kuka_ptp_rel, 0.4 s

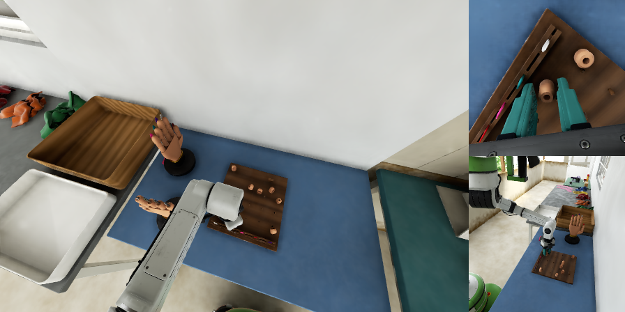R joints -103 62 111 102 -58 -78 43, 605 241 838, 0 0 -100, 78 62 0, 28. Torso joints 534. Base. Head 10 59. Camera 509 207 1439, 51 9 -86, 17 -99 0

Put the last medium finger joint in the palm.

PTP_REL {A1 0.00, A2 -0.14, A3 -0.05, A4 -0.11, A5 0.05, A6 -0.04, A7 -0.36}
GRIP(9.9)
